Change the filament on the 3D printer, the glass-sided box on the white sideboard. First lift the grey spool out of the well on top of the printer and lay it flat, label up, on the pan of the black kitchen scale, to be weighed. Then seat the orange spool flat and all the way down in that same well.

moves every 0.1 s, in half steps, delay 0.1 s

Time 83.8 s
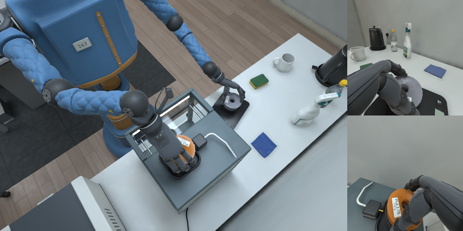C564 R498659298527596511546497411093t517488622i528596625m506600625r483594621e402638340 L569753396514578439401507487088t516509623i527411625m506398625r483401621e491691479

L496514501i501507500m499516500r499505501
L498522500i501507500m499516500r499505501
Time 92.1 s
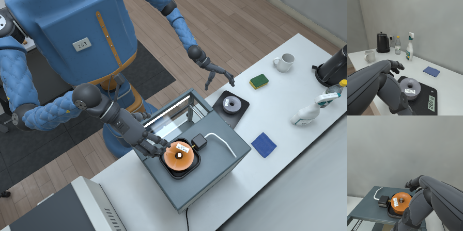C564 R479650310556580523546493411096t517485621i529608623m506610624r482609620e372653325 L550737408514575436401507487096t517522617i530384618m506383619r481384616e483689504

hold
hold
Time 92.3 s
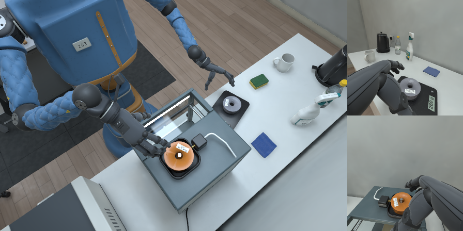C564 R479650310556580523546493412096t517485621i529608623m506610624r482609620e372653325 L550737408514575436401507487096t517522617i530384618m506383619r481384616e483689504

hold
hold
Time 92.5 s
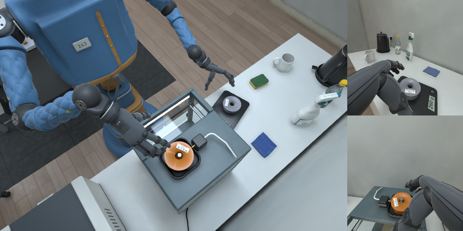C564 R479650310556580523546493411096t517485621i529608623m506610624r482609620e372653325 L550737408514575436401507487096t517522617i530384618m506383619r481384616e483689504

done
